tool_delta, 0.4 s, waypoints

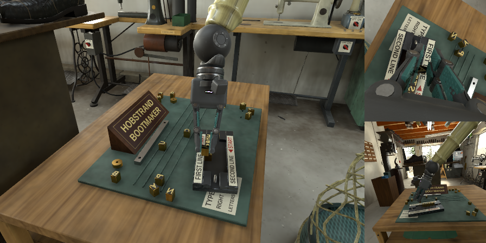R 52 338 476, -7 87 -49, -99 -1 12, 17. Base. Camera 432, 0 50 86, 100 0 0

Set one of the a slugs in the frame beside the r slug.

R498489503501500500495 B500500500
